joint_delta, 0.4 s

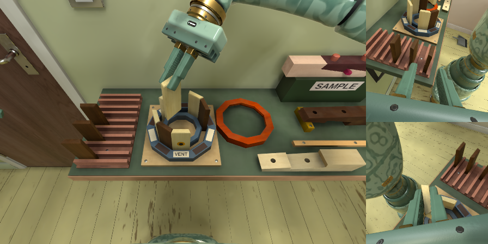R joints 106 20 -91 82 -65 97 -108, 415 27 248, -56 50 -66, 67 75 0, 12. L joints 124 102 -113 105 -69 99 -112, 353 391 198, 11 -83 -54, -99 -13 0, 34. Torso joints 308. Base. Head 0 54. Camera 151 0 474, 59 0 -81, 0 -100 0

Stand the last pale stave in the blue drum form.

R502513410440397737131488 B500500500 E500500
